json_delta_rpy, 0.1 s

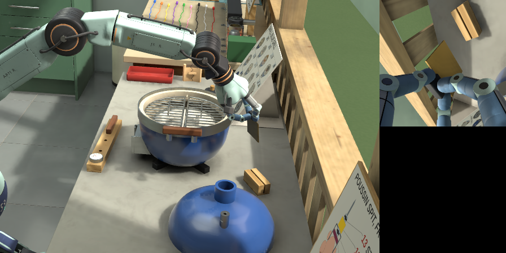R 737 76 227, 53 23 -82, -71 64 -28, 13, tips 0 -19 145, 1 1 138, -18 13 145. Base. Camera 602 -1321 901, -2 89 -46, 100 5 6

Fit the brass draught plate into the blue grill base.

{"arm": {"position": {"x": -18.6, "y": 6.6, "z": 10.3}, "rotation": {"roll": 0.1, "pitch": 0.2, "yaw": -1.0}, "grip": 0.13, "index": {"index_x": 0.6, "index_y": 0.9, "index_z": 1.0}}}
